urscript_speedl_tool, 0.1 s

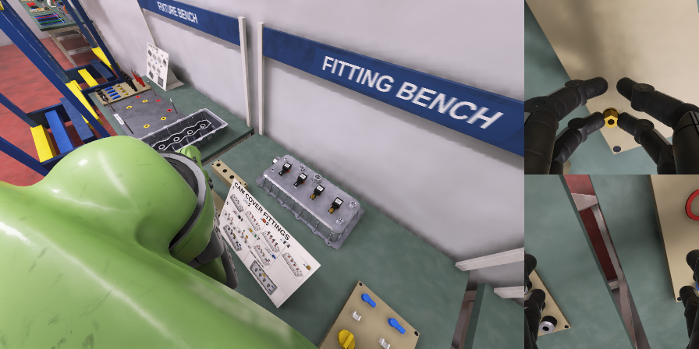R 461 638 -286, 0 100 0, -45 0 89, 126, tips 18 -74 147, 18 74 147, -18 74 147, -18 -74 147. L -300 774 484, -1 100 0, -94 -1 -35, 7, tips 19 11 147, 18 -11 147, -18 -13 147, -18 13 147. Base. Head 38 53. Camera 806, 0 80 60, 100 0 0

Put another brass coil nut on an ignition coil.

speedl(in_tool([0.000, 0.000, 0.000, 0.00, 0.00, 0.00]), a=5) # right
rq_move(0) # right
set_thumb([0.000, 0.000, 0.000]) # right
set_index([0.000, 0.000, 0.000]) # right
set_middle([0.000, 0.000, 0.000]) # right
set_ring([0.000, 0.000, 0.000]) # right
speedl(in_tool([-0.009, -0.111, -0.052, 0.00, 0.00, 0.26]), a=5) # left
rq_move(241) # left
set_thumb([0.000, 0.000, 0.000]) # left
set_index([0.000, 0.000, 0.000]) # left
set_middle([0.000, 0.011, -0.002]) # left
set_ring([0.000, 0.000, 0.000]) # left
set_base([0.000, 0.000, 0.00])
set_head([0.00, 0.00])
